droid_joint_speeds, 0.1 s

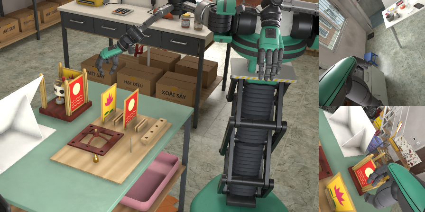R joints 91 144 -102 119 41 -62 65, 97 -700 237, -10 -14 -98, 24 -96 12, 22, tips 15 28 124, 24 65 126, 6 66 125, -10 40 66, -22 40 60. L joints 117 8 -88 81 -101 89 -106, 488 -92 483, 0 0 -100, -100 0 0, 96, tips 15 12 123, 21 -106 124, 4 -106 125, -13 -107 122, -28 -104 102. Torso joints 364. Base. Camera 1775 -304 1056, -86 -8 -50, -11 99 3

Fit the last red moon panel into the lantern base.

[0.26, -0.18, -0.09, 0.34, -0.06, -0.86, 0.82, 0.76, 0.000, 0.000, 0.000, 0.000, 0.000, 0.000, 0.000, 0.000, 0.000, 0.000, 0.000, 0.000, 0.000, 0.000, 0.000, 0.02, 0.00, 0.01, -0.02, 0.01, 0.01, -0.01, 0.00, 0.000, 0.000, 0.000, 0.000, 0.000, 0.000, 0.000, 0.000, 0.000, 0.000, 0.000, 0.000, 0.000, 0.000, 0.000, -0.010, 0.000, 0.000, 0.00]
